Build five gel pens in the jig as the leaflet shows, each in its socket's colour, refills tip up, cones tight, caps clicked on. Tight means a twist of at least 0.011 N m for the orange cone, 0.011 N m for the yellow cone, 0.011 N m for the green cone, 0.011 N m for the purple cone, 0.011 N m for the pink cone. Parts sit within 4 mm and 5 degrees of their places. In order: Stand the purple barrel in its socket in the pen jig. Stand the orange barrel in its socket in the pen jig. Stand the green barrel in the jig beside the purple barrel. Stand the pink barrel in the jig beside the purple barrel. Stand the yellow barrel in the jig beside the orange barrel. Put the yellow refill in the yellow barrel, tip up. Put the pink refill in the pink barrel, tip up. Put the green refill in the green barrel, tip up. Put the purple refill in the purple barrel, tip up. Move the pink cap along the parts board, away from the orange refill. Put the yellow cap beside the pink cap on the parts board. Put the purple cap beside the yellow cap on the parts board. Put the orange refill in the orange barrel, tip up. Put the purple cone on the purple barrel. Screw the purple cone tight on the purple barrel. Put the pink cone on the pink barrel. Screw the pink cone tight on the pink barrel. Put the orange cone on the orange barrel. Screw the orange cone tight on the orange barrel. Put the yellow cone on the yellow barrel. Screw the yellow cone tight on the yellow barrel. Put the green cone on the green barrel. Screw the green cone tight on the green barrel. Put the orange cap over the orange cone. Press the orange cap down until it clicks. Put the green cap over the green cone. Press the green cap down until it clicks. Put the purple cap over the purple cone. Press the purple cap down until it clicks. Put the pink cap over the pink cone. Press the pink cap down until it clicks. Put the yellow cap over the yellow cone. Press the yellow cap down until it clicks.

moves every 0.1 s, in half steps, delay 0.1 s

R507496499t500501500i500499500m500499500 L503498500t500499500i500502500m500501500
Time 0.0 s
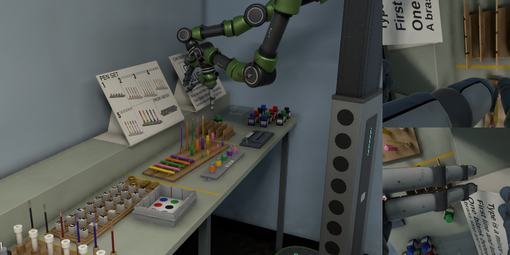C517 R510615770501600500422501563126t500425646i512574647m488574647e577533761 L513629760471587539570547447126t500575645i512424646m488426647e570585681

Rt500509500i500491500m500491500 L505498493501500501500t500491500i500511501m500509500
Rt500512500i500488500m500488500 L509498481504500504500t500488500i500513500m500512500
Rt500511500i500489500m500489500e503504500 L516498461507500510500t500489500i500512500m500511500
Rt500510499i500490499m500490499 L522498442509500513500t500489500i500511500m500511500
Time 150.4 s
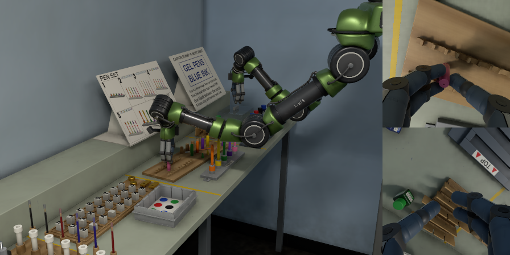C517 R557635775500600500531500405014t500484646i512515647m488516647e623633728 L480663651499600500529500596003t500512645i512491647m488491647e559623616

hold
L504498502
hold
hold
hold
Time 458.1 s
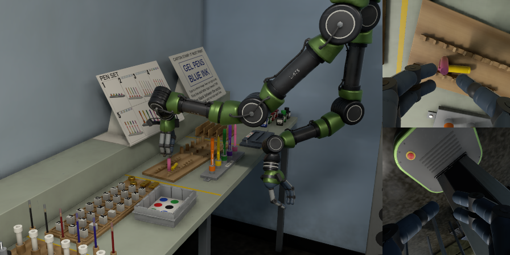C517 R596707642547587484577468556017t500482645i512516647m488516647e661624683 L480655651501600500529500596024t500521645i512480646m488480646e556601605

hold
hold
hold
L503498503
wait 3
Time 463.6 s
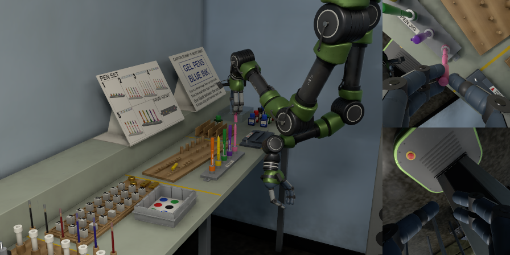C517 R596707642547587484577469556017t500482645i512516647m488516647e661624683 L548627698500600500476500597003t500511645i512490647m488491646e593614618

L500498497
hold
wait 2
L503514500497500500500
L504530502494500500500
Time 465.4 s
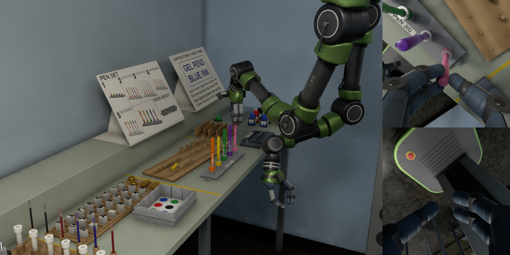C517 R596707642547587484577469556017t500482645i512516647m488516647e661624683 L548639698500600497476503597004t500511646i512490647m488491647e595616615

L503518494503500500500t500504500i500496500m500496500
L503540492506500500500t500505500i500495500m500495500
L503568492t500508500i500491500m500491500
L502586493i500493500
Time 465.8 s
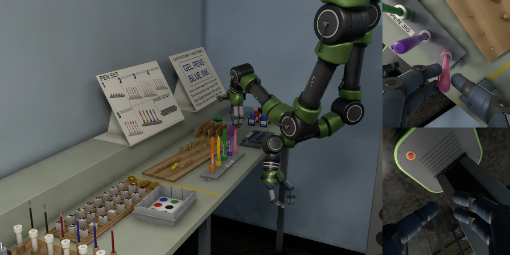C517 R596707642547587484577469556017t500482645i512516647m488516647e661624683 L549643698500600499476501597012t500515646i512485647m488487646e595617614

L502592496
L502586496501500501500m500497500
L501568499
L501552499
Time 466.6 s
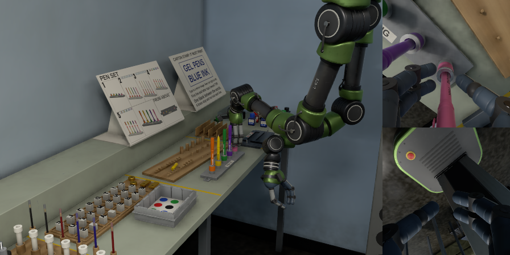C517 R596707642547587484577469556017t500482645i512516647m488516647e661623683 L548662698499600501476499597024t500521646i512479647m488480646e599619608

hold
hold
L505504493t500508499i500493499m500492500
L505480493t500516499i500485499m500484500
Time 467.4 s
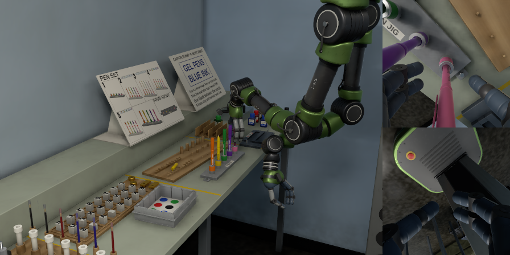C517 R595707643548586484577468556017t500482645i512516647m488516647e661624683 L548653698500600500476500597058t500538646i512463647m488463647e598619609

L501386499
L503390500497506503500
L513408505487528512500
L522426509473558527500
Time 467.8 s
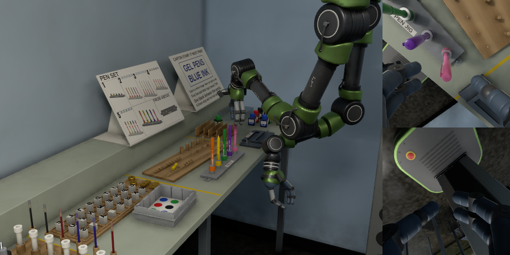C517 R596707642547587484577468556017t500482645i512516647m488516647e661624683 L549634697499600499478500598062t500540645i512461647m488461646e595617614

L515448511460588542500
L495460510451606553500
L457466507446616560500
L422468504445618561500
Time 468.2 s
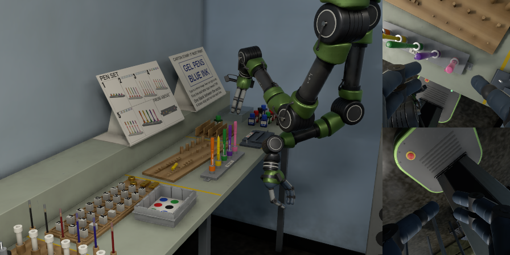C517 R596707642547587484577469556017t500482645i512516647m488516647e661624683 L549625699470594485524523594062t500540645i512461647m488461646e594613623

L387468498447612557500
L369472490447604551500
L358478481447596546500
L357486471446590539500
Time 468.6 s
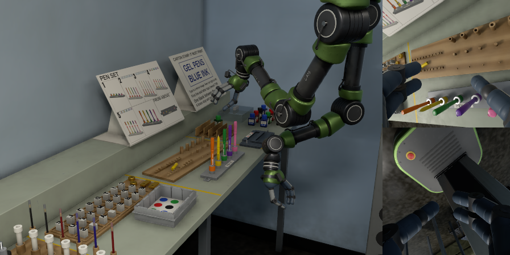C517 R596707642547587484577469556017t500482645i512516647m488516647e661624683 L529620698432573490559562552062t500540645i512461647m488461646e592610627

L357494463445586532500
L359502453442584523500
L362514442438584516500
L368526433433586507500
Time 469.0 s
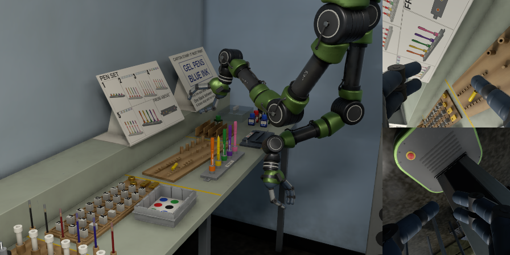C517 R596707642547587484577469556017t500482645i512516647m488516647e661624683 L505619693420559507559581497062t500540645i512461647m488461646e585609626

L379540421428592498500
L393552410423596487500
L417564400419602471500
L442572396418606458500
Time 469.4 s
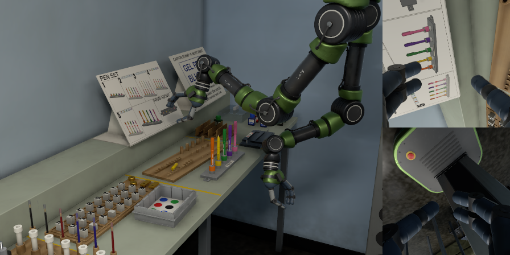C517 R595707642547587484577469556017t500482645i512516647m488516647e661624683 L484626680429567522542565437062t500540645i512461647m488461646e576606623

L473568394420608446500
L500562400424606434500
L524554410429598429500
L534554425439588431500
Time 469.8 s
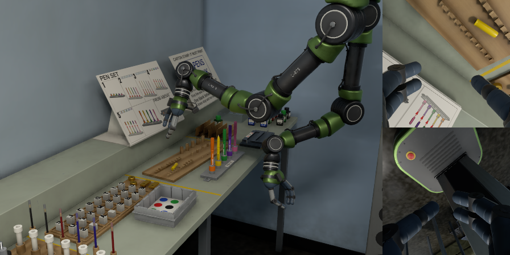C517 R595707642547587484577468556017t500482645i512516647m488516647e661624683 L480638663469594518502519402062t500540645i512461647m488461646e566602620

L532566452460560450500
L520578474477532472500
L510578491
L506564497
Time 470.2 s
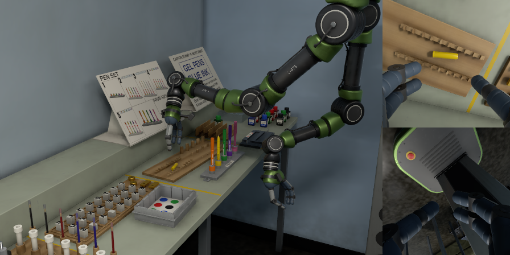C517 R595707642547587484577468556017t500482645i512516647m488516647e661624683 L484650654500600500472500404062t500540645i512461647m488461646e561597621

L504540499
L503518500501500501500
hold
hold
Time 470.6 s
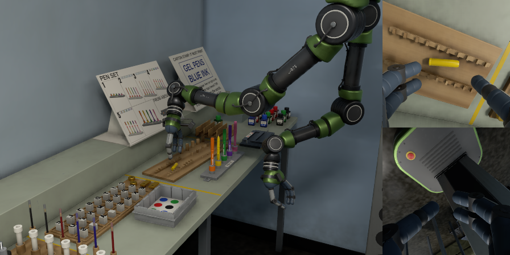C517 R596707642547587484577468556017t500482645i512516647m488516647e661624683 L485657654500600499471499404062t500540645i512461647m488461646e561597622

hold
L503516500500502500500t500498500i500502500m500502500
L504534502503504500500t500497500
L503548503503506500500t500498500m500501500
L503550503503506500500t500497500i500503500m500502500
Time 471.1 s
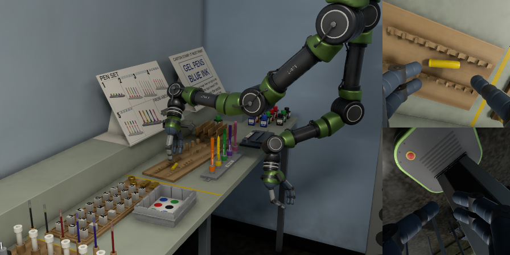C517 R596707642547587484577468556017t500482645i512516647m488516647e661624683 L485659654500600499471499404061t500540645i512461647m488462646e561597622

L503542500t500500501i500501500m500501500
L503534500t500501500
L503526500t500501500
L503522500
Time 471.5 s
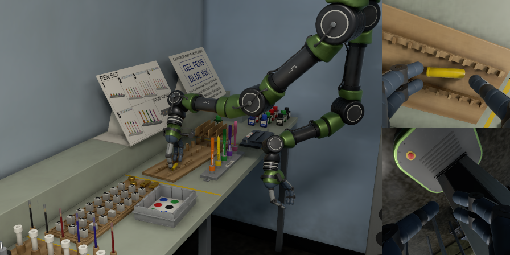C517 R595707642547587484577468556017t500482645i512516647m488516647e661624683 L485668655500600501468501405057t500538646i512464647m488463647e560597622

L503514500
hold
hold
hold
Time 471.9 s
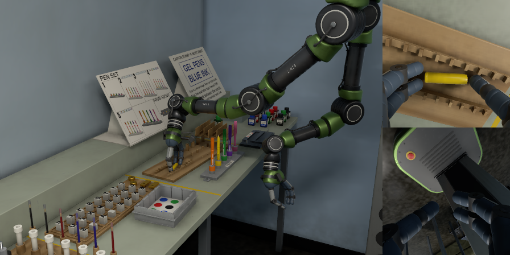C517 R595707642547587484577468556017t500482645i512516647m488516647e661624683 L485671655500600501468501405058t500538646i512464647m488463647e560596622

Lt500495500i500505500m500505500
L503500497
Lt500495500i500505500m500505500
Lt500495500i500506500m500505500
Lt500495500i500506500m500505500
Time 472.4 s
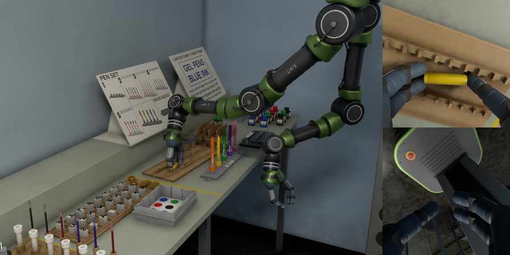C517 R596707642547587484577468556017t500482645i512516647m488516647e661624683 L485671655500600501468501405049t500534646i512468647m488468647e560596622

Lt500500499i500502500m500499500
L503494500t500497499i500502499m500502499
L503490500t500496499
L501482499m500503499
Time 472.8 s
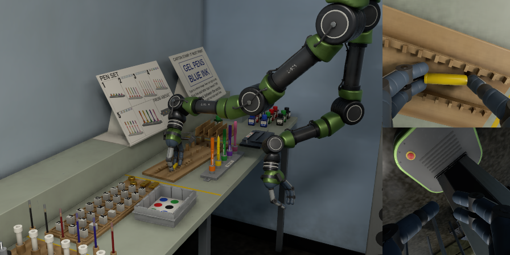C517 R596707642547587484577468556017t500482645i512516647m488516647e661624683 L485671655500600501468501405047t500533645i512470647m488468646e560596622

L501474499m500503500
L501470499
L503468500i500502500
L504468499
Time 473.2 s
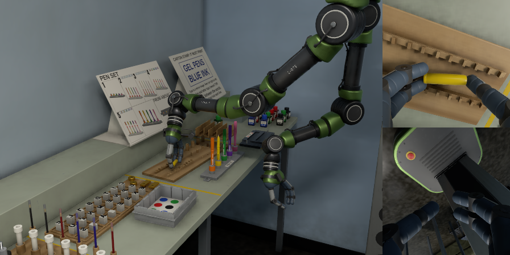C517 R595707642547587484577468556017t500482645i512516647m488516647e661624683 L485667655500600501468501405047t500532645i512470647m488468647e561597622

L504470499
hold
L501488499
hold
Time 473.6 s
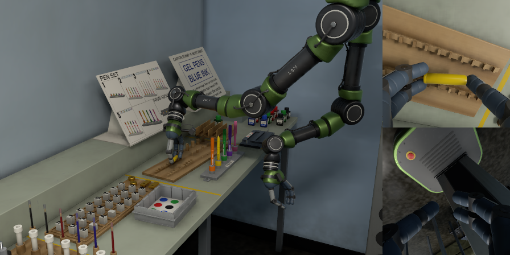C517 R596707642547587484577468556017t500482645i512516647m488516647e661624683 L485663655500600501468501405046t500532645i512470647m488468647e562598621

hold
hold
L511500482500514500500
L520498463499528501500
L531500442499540501500
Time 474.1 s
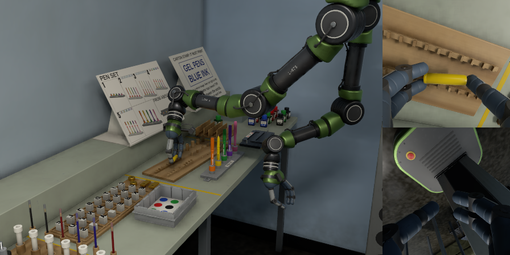C517 R595707642547586484577468556017t500482645i512516647m488516647e661624683 L485662654500600501467501406046t500532645i512470647m488468647e562599621

L535498435499544501500
L537500431500546500500
L536500432500546500500
L534508431499546499500
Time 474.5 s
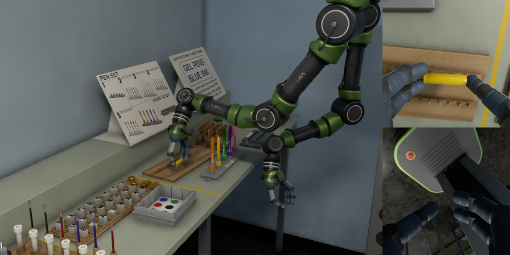C517 R596707642547587484577468556017t500482645i512516647m488516647e661624683 L490662644500600500445500417046t500532645i512470647m488468647e573609611

L536514432499546501500
L536520432499546501500
L535524435499546501500
L532528441500542500500
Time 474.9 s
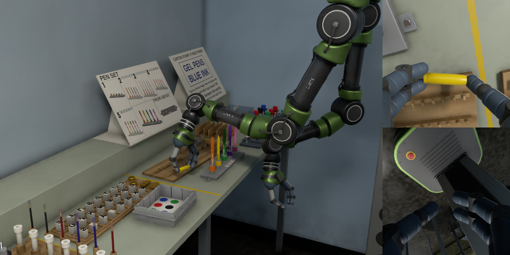C517 R595707642547586484577468556017t500482645i512516647m488516647e661624683 L496664633500600500424500434046t500532645i512470647m488468647e584617601

L526532449500534500500
L518530467500522500500
L509528483
L504524496
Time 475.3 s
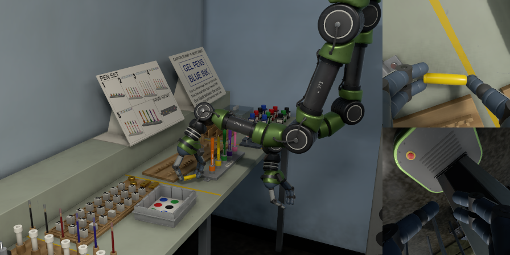C517 R596707642547587484577468556017t500482645i512516647m488516647e661624683 L500670624500600500412500452046t500532645i512470647m488468647e593621594

L501522499
L503514500
hold
L503500500
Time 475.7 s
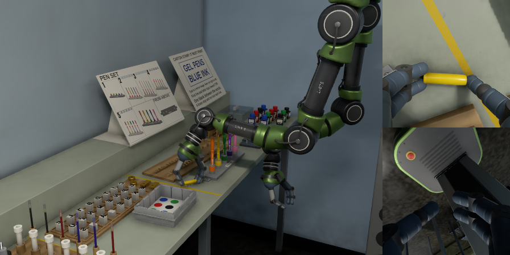C517 R595707642547586484577468556017t500482645i512516647m488516647e661624683 L501674623500600500412500453046t500532645i512470647m488468647e594621594

hold
hold
hold
Lt500498500
Lt500499500i500501500m500501500
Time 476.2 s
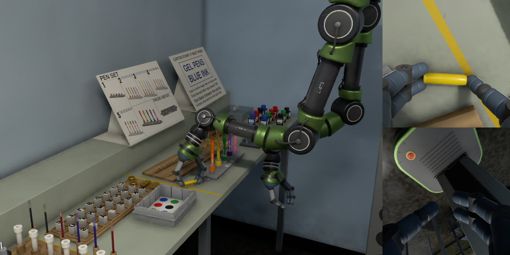C517 R595707642547587484577468556017t500482645i512516647m488516647e661624683 L501674623500600500412500453046t500532645i512470647m488468647e594621594

L501500499t500501500i500499500m500499500
Lt500502500i500497500m500497500
Lt500504500i500496500m500496500
Lt500504500i500496500m500496500
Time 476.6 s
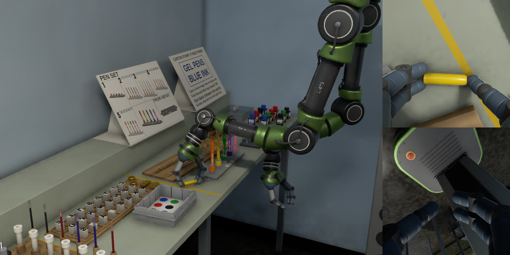C517 R596707642547587484577468556017t500482645i512516647m488516647e661624683 L501674623500600500412500453049t500534645i512469647m488467647e594621594

L501500501t500503500i500496500
Lt500501500m500497500
Li500497500
Lm500498500
L503496500m500498500
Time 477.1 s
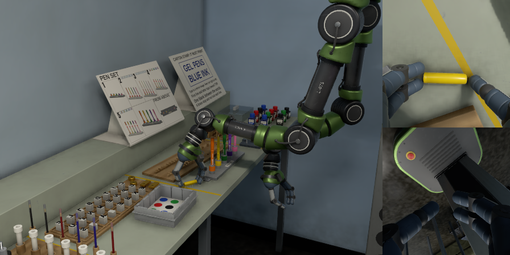C517 R595707642547587484577468556017t500482645i512516647m488516647e661624683 L501674623500600500412500453056t500537645i512465647m488463647e594621594

L503478500i500498500
L503458500m500499500
L503442500m500501500
L503442500
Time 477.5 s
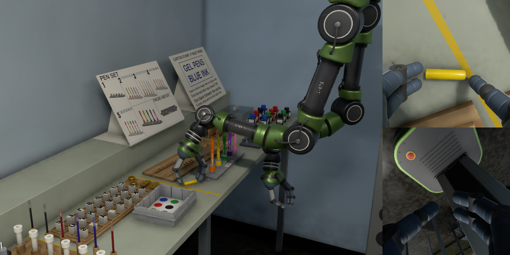C517 R595707642547586484577468556017t500482645i512516647m488516647e661624683 L501670623500600500412500453057t500537645i512463647m488462647e594621594

L503460500
Li500501500m500501500
L500492500
Lt500501500
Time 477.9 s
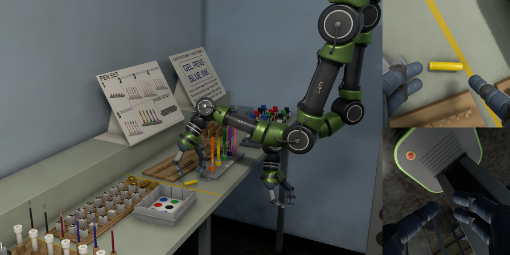C517 R596707642547587484577468556017t500482645i512516647m488516647e661624683 L501664623500600500412500453057t500537645i512463647m488463647e593621594

hold
hold
L500490497511484503500t500491500i500508500m500508500
L496480493527464505500t500488500i500512500m500512500
L489466488546436509500t500488500i500512500m500512500
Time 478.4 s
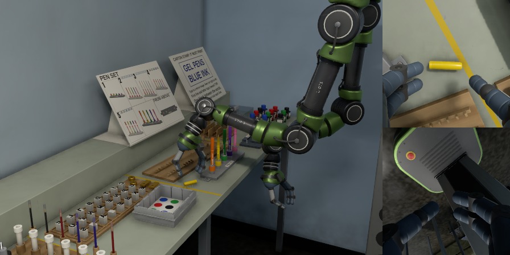C517 R595707642547587484577468556017t500482645i512516647m488516647e661624683 L500664623500600501412500452055t500537645i512465647m488464647e593621594

L484454488560414513500t500488500i500512500m500512500
L478442491572396513500t500498500i500502500m500502500
L473436495577386510500t500496499i500503499m500503499
L469434499580380508500t500499500i500501500m500501500
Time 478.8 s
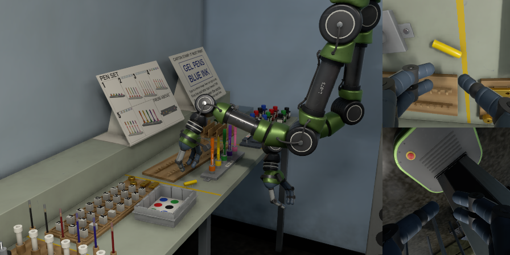C517 R595707642547586484577468556017t500482645i512516647m488516647e661624683 L498657622487595529441516421028t500523645i512478647m488477647e595621591

L466436501579378506500t500496499i500504499m500504499
L464444503576374500500
L467454503575374496500t500501500i500501500m500500501
L472466502571372492500t500498500i500501500m500501500
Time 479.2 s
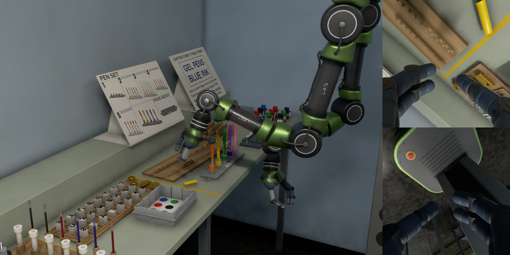C517 R595707642547586484577468556017t500482645i512516647m488516647e661624683 L491646623454574548500555416024t500521645i512480646m488479646e596622589

L477478499567370487500t500499501i500501501m500502501
L486492494563368483500t500499500i500501500m500502499
L493502490562368479500t500498500i500502500m500503500
L503512486559366476500t500499500i500501500m500501500
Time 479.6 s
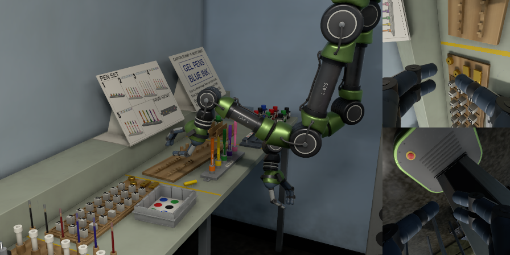C517 R595707642547587484577468556017t500482645i512516647m488516647e661624683 L486641622427561529552578466022t500520645i512481647m488480647e596622589

L513516485556366473500t500500501
L525520483554366470500
L533520483552366468500t500501500
L540518488552366465500
